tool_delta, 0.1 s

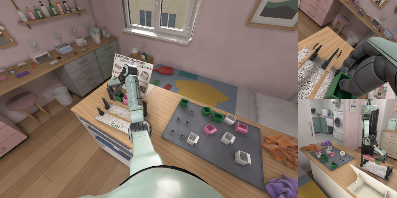R -239 602 614, -5 100 3, -91 -6 41, 13, tips 19 40 149, 31 72 150, 8 72 150, -13 48 80. Base. Camera 784, 0 73 68, 100 0 0

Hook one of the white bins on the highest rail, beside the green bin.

R500500495500500500501t500500500i500500500m500500500r500500500
